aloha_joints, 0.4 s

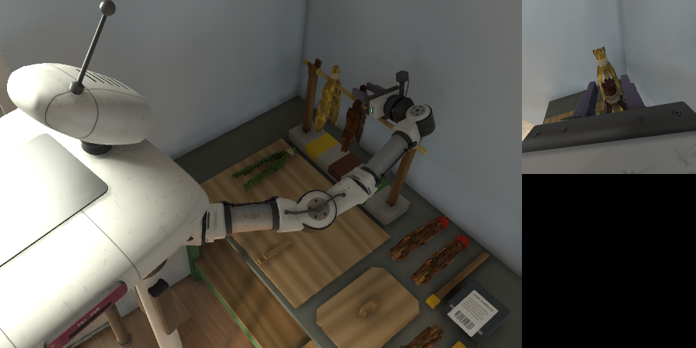R joints 46 85 -63 47 138 -80 110, 927 -86 367, 30 91 -27, 95 -31 -1, 40. Torso joints 683. Base. Camera -89 -587 1289, 49 42 -77, 67 -74 2
[0.806, 1.478, -1.107, 0.828, 2.407, -1.400, 1.912, 0.36, 0.683, 0.000, 0.000, 0.000]

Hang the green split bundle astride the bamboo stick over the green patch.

[0.827, 1.493, -1.092, 0.827, 2.412, -1.431, 1.918, 0.36, 0.683, 0.000, 0.000, 0.000]
